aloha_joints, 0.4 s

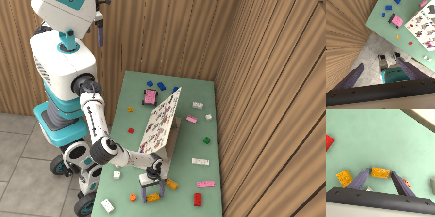R joints 83 112 -125 103 -113 52 109, 150 -631 757, -7 -19 -98, -96 29 1, 82. L joints 112 35 -60 118 -51 115 -82, 272 138 1195, 0 0 -100, 0 -100 0, 128. Torso joints 383. Base. Camera -354 -1126 2182, 47 49 -74, 79 -60 11
[1.952, 0.610, -1.050, 2.065, -0.883, 2.007, -1.439, 1.00, 1.447, 1.960, -2.182, 1.801, -1.968, 0.913, 1.907, 0.64, 0.383, 0.000, 0.000, 0.000]

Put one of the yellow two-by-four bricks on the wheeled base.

[1.952, 0.610, -1.050, 2.065, -0.883, 2.007, -1.439, 1.00, 1.446, 1.961, -2.182, 1.808, -1.983, 0.918, 1.931, 0.33, 0.383, 0.000, 0.000, 0.000]
